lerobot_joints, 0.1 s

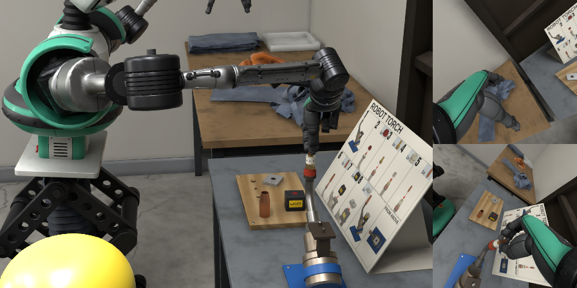R joints 119 55 -116 75 138 -73 -69, 538 -274 284, -2 -2 -100, 16 99 -2, 0, tips 14 38 124, 24 55 125, 6 51 124, -10 40 58, -21 40 53. L joints 66 74 -13 107 79 -105 20, 433 400 463, 0 0 -100, -100 0 0, 96, tips 15 12 123, 21 -106 124, 4 -106 125, -13 -107 122, -28 -104 102. Torso joints 267. Base. Camera 242 -1446 777, 7 92 -38, 100 -9 -2
{"right_j1.pos": 118.8, "right_j2.pos": 54.9, "right_j3.pos": -115.7, "right_j4.pos": 75.3, "right_j5.pos": 138.0, "right_j6.pos": -73.5, "right_j7.pos": -69.4, "right_grip.pos": 0, "right_thumb_x.pos": 13.7, "right_thumb_y.pos": 38.0, "right_thumb_z.pos": 123.6, "right_index_x.pos": 23.9, "right_index_y.pos": 54.6, "right_index_z.pos": 125.1, "right_middle_x.pos": 5.8, "right_middle_y.pos": 51.3, "right_middle_z.pos": 123.8, "right_ring_x.pos": -9.6, "right_ring_y.pos": 39.8, "right_ring_z.pos": 58.4, "right_little_x.pos": -21.2, "right_little_y.pos": 39.7, "right_little_z.pos": 53.2, "left_j1.pos": 66.4, "left_j2.pos": 73.9, "left_j3.pos": -13.0, "left_j4.pos": 106.6, "left_j5.pos": 78.9, "left_j6.pos": -104.8, "left_j7.pos": 20.4, "left_grip.pos": 100, "left_thumb_x.pos": 15.0, "left_thumb_y.pos": 12.0, "left_thumb_z.pos": 123.1, "left_index_x.pos": 21.1, "left_index_y.pos": -105.7, "left_index_z.pos": 124.2, "left_middle_x.pos": 4.0, "left_middle_y.pos": -106.2, "left_middle_z.pos": 125.3, "left_ring_x.pos": -12.5, "left_ring_y.pos": -106.9, "left_ring_z.pos": 121.5, "left_little_x.pos": -28.1, "left_little_y.pos": -104.4, "left_little_z.pos": 102.2, "t1.pos": 267.5, "forward.pos": 0.0, "left.pos": 0.0, "turn_left.pos": 0.0}

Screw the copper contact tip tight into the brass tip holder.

{"right_j1.pos": 128.4, "right_j2.pos": 63.1, "right_j3.pos": -123.7, "right_j4.pos": 91.9, "right_j5.pos": 124.5, "right_j6.pos": -54.6, "right_j7.pos": -35.0, "right_grip.pos": 0, "right_thumb_x.pos": 16.1, "right_thumb_y.pos": 44.6, "right_thumb_z.pos": 121.4, "right_index_x.pos": 22.9, "right_index_y.pos": 50.6, "right_index_z.pos": 123.6, "right_middle_x.pos": 5.7, "right_middle_y.pos": 50.3, "right_middle_z.pos": 123.4, "right_ring_x.pos": -9.6, "right_ring_y.pos": 40.9, "right_ring_z.pos": 57.5, "right_little_x.pos": -21.0, "right_little_y.pos": 40.2, "right_little_z.pos": 52.6, "left_j1.pos": 65.8, "left_j2.pos": 74.1, "left_j3.pos": -12.9, "left_j4.pos": 106.7, "left_j5.pos": 79.0, "left_j6.pos": -104.4, "left_j7.pos": 20.3, "left_grip.pos": 100, "left_thumb_x.pos": 15.0, "left_thumb_y.pos": 12.0, "left_thumb_z.pos": 123.1, "left_index_x.pos": 21.1, "left_index_y.pos": -105.7, "left_index_z.pos": 124.2, "left_middle_x.pos": 4.0, "left_middle_y.pos": -106.2, "left_middle_z.pos": 125.3, "left_ring_x.pos": -12.5, "left_ring_y.pos": -106.9, "left_ring_z.pos": 121.5, "left_little_x.pos": -28.1, "left_little_y.pos": -104.4, "left_little_z.pos": 102.2, "t1.pos": 268.6, "forward.pos": 0.0, "left.pos": -0.1, "turn_left.pos": 0.0}
